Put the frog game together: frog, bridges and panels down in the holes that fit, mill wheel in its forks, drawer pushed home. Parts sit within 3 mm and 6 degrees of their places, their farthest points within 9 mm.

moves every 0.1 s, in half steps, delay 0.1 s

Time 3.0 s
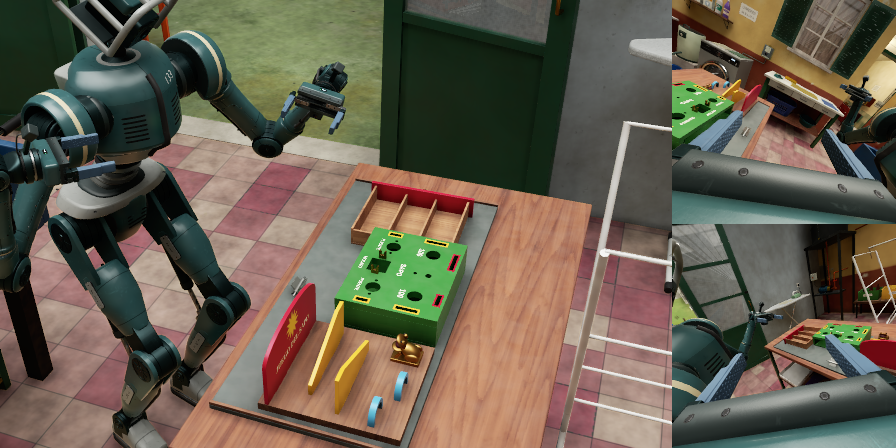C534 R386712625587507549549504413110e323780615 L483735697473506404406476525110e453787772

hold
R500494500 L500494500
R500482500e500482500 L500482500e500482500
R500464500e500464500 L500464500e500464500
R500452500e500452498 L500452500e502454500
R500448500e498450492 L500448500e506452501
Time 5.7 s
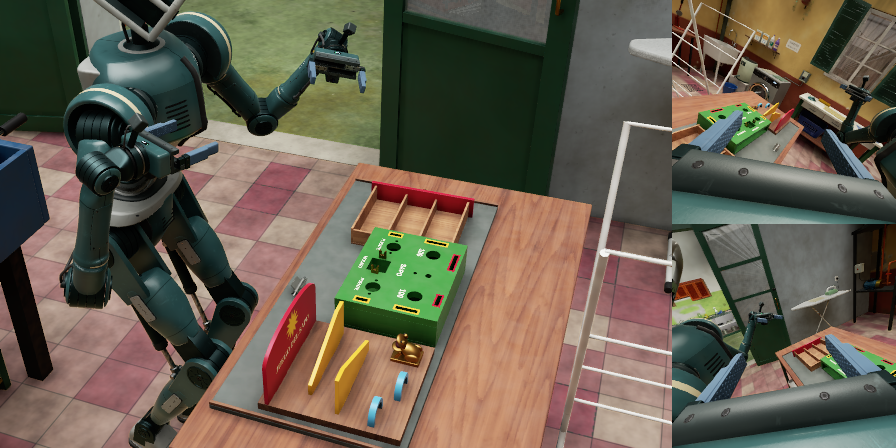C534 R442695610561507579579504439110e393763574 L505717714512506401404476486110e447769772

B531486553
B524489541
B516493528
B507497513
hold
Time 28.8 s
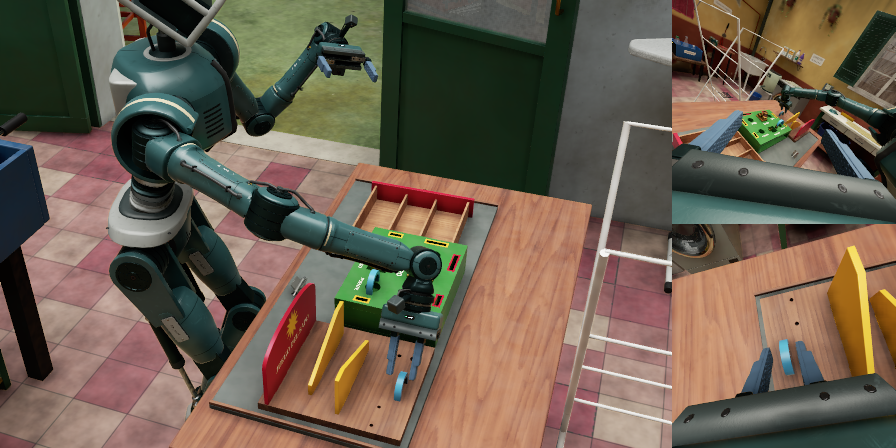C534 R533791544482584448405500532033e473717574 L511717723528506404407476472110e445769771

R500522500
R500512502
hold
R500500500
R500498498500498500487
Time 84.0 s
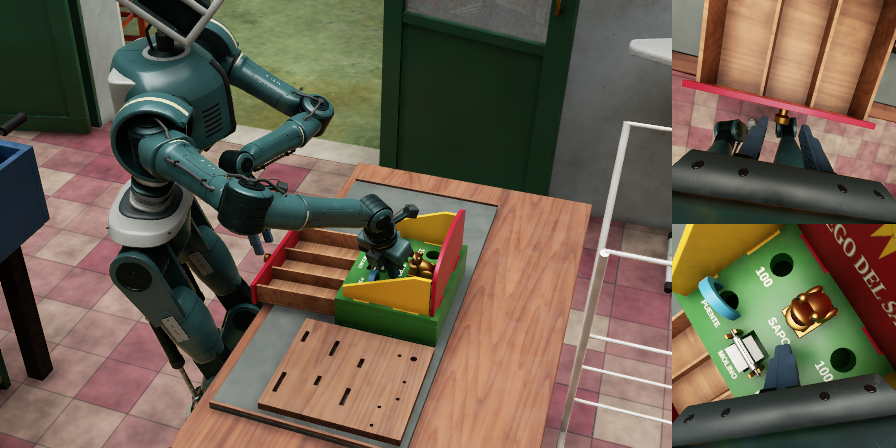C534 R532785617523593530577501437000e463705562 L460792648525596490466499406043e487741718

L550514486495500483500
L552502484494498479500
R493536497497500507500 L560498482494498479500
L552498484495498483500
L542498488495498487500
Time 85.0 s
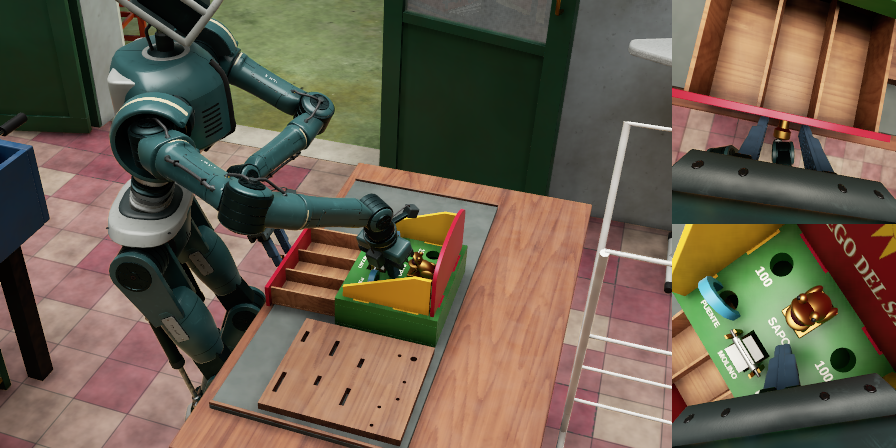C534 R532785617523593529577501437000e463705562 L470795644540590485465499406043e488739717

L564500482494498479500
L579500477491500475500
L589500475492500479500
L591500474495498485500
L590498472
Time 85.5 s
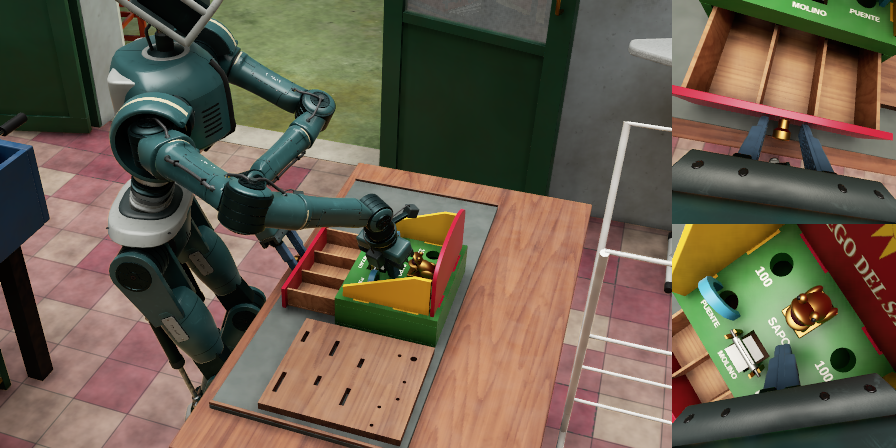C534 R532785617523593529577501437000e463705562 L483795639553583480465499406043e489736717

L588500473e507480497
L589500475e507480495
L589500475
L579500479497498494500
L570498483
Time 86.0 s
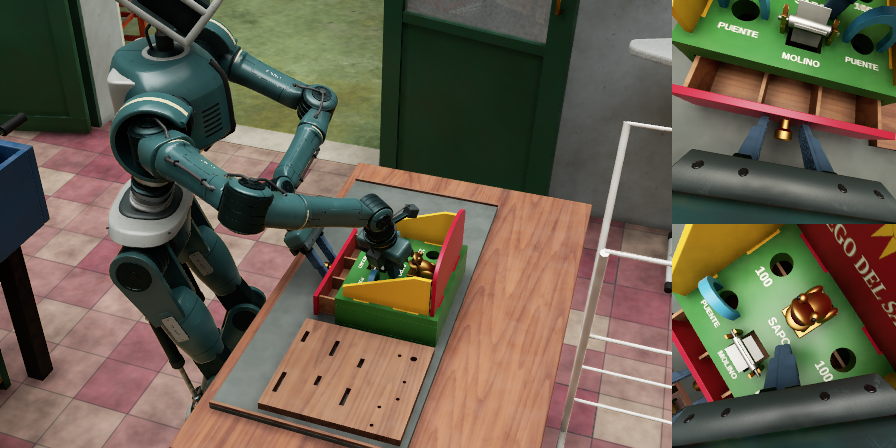C534 R532785617523593529577501437000e463705562 L501795633554582480465500406043e490733716

L557500487499498494500
L545500491
L535500493
L529500494
L529500494499498494500
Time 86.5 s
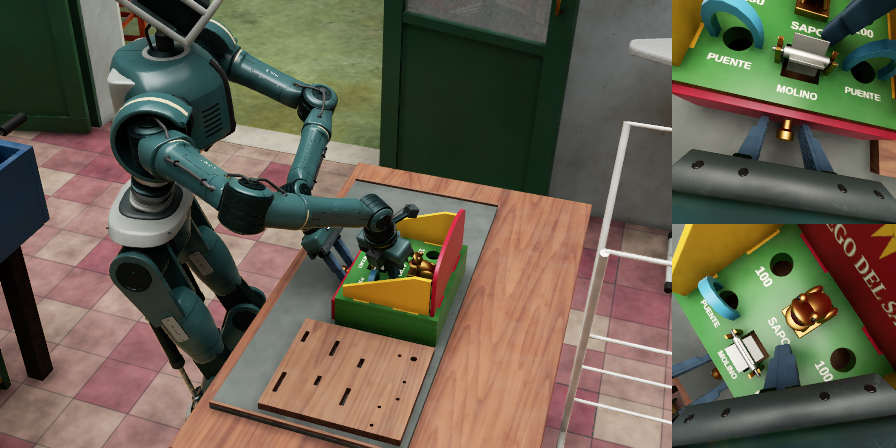C534 R532785617523593529577500437000e463705562 L507795631555581480465500406043e490732715

hold
hold
hold
R493532497 L522500500499498496500
R494528499 L513498502
R496522499499500504500 L493494507500498498500
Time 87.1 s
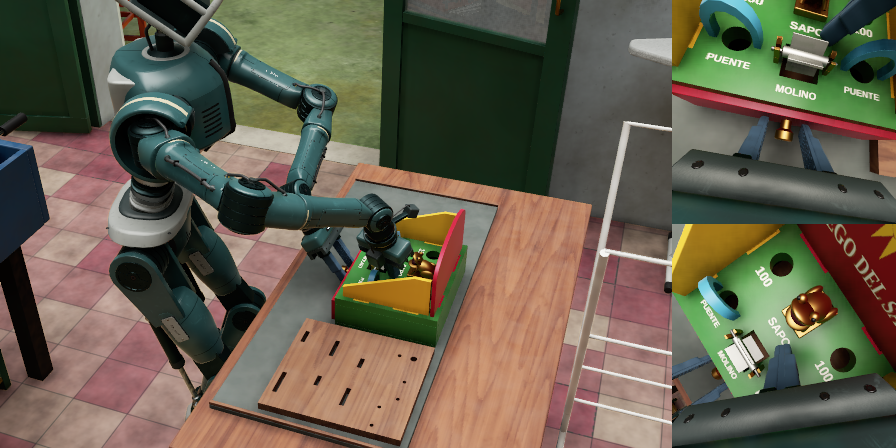C534 R532785617523593529577501437000e463704562 L507795631555581480465500406043e490732715

R498510498500500502500 L470486512500498500500
R498494500500500500500 L448470516500500502500
R500476500500500498500 L445450519
R502450502e493474495 L451434520
R500434500e488468492 L456426517
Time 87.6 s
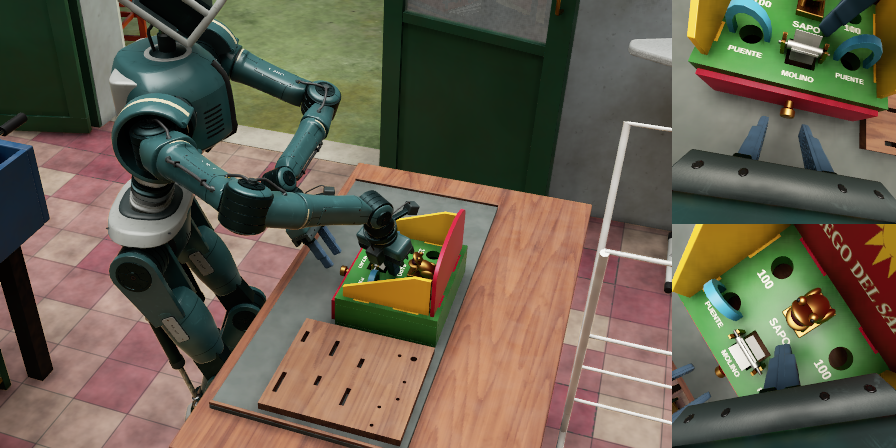C534 R532780617523593529577500437000e462702561 L496785636555581480465500406043e492729718

R495430493e481470487 L469440510502500502500
R484430483500500500540e472474481 L481462506
R474430468e456472472 L490482502
R462434459
R456442453
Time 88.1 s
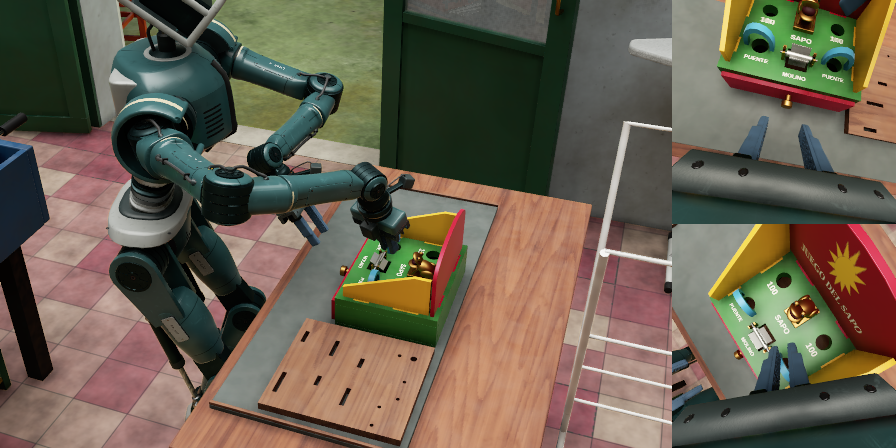C534 R527761611524593529577500437021e452695555 L492775638554582481465501406043e493725718

R459450455
R467464466
R479476477
R490490488
R497498496
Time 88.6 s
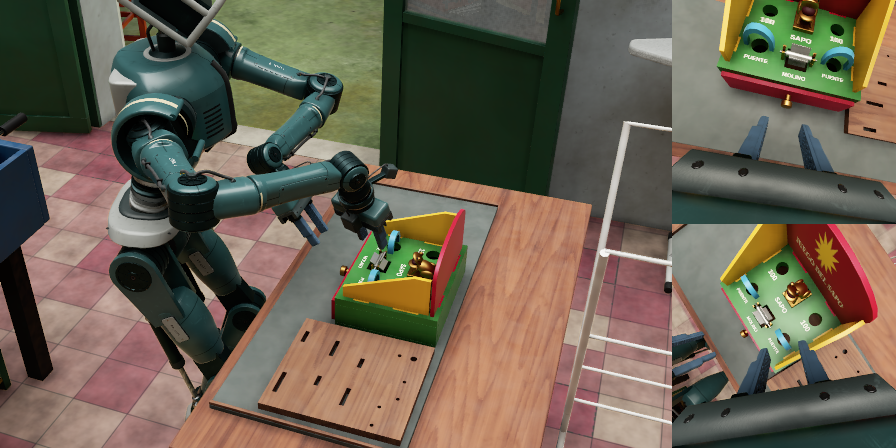C534 R520752603524593529577500437040e442694550 L492775638554582481465501406043e493725717

hold
hold
hold
hold
hold
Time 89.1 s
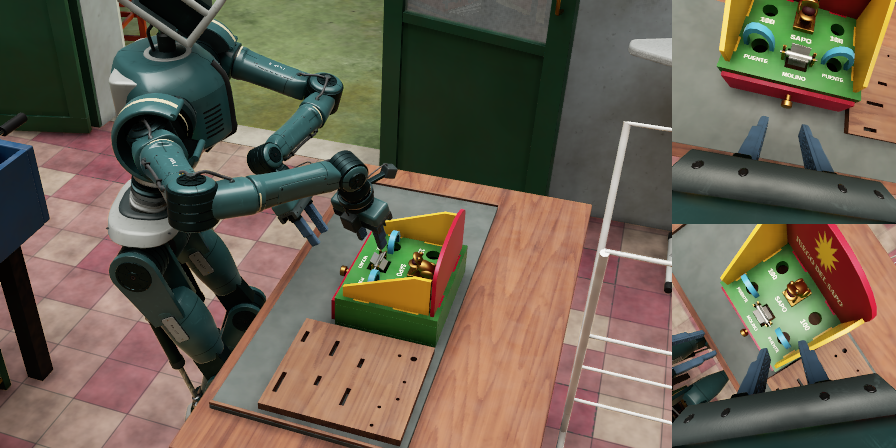C534 R520752603523593529577500437040e442694550 L492776638554582481465501406043e493725717

R500500500
hold
hold
hold
hold
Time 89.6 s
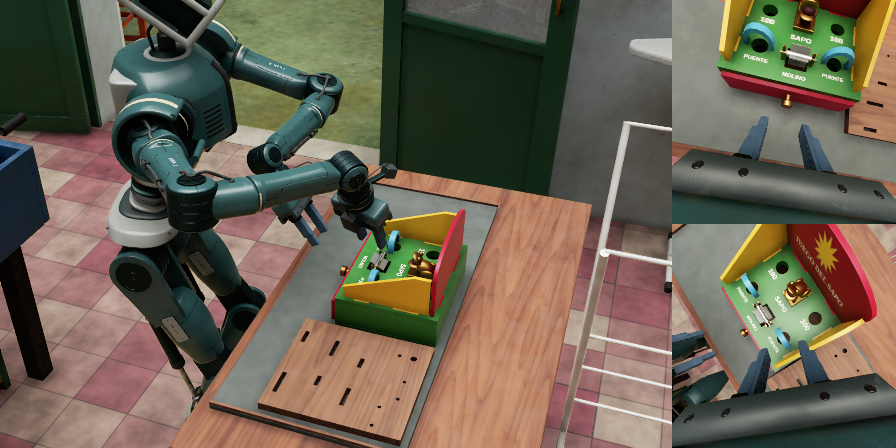C534 R520752603523593529577500437040e442694550 L492776638554582481465501406043e493725717

done
